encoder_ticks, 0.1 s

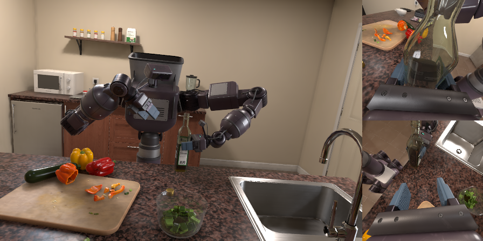R joints 78 30 -27 92 -74 95 -59, 582 23 294, -32 66 -68, 75 61 25, 61. L joints 92 91 -111 130 32 34 -144, 459 181 138, 11 -98 -16, -99 -11 1, 62. Torso joints 213. Camera 1602 85 514, -97 6 -22, 4 99 10
2938,2393,1739,3097,1204,3128,1375,61,3094,3083,781,3531,2411,2433,411,62,213

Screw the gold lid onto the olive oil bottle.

2961,2369,1686,3037,1161,3160,1264,61,3095,3084,780,3530,2409,2434,414,52,213
